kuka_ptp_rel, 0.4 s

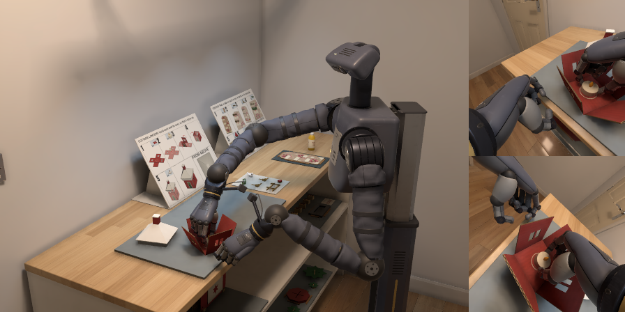R joints 75 2 -93 70 75 -45 4, 548 162 34, 0 0 -100, 41 91 0, 19, tips 15 23 124, 16 69 125, 6 44 70, -10 40 62, -21 39 56. L joints -7 18 2 128 12 -74 54, 477 253 24, 28 -41 -87, -82 -57 0, 18, tips 17 -24 107, 17 -70 107, 6 -43 74, -10 -40 66, -21 -39 60. Torso joints 722. Camera 403 1693 903, 3 -94 -35, -100 -4 0

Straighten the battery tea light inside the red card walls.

R: PTP_REL {A1 -0.35, A2 0.15, A3 -0.20, A4 0.44, A5 -0.64, A6 0.22, A7 0.54}
R: GRIP(3.7)
R: SET_thumb({thumb_x -0.2, thumb_y 1.5, thumb_z -0.3})
R: SET_middle({middle_x 0.0, middle_y 0.0, middle_z -2.8})
R: SET_ring({ring_x 0.1, ring_y -0.1, ring_z -2.5})
R: SET_little({little_x -0.2, little_y 1.0, little_z -2.6})
L: GRIP(18.3)
